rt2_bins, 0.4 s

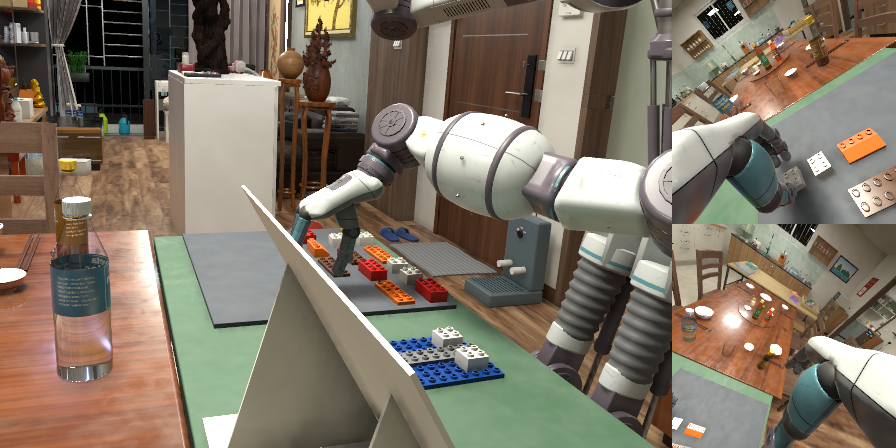R 640 -187 513, 0 0 -100, 100 0 0, 119, tips 21 -14 152, 30 130 154, 6 130 155. L 597 65 58, 2 0 -100, -98 -19 -2, 35, tips 21 -30 153, 34 -86 155, 9 -86 154. Camera 779 1088 398, -19 -95 -25, -98 18 5

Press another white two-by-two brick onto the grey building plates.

0 128 128 128 128 128 128 0 128 128 128 128 128 128 128 128 128 127 130 120 128 128 126 179 128 128 128 128 128 128 128 128 128
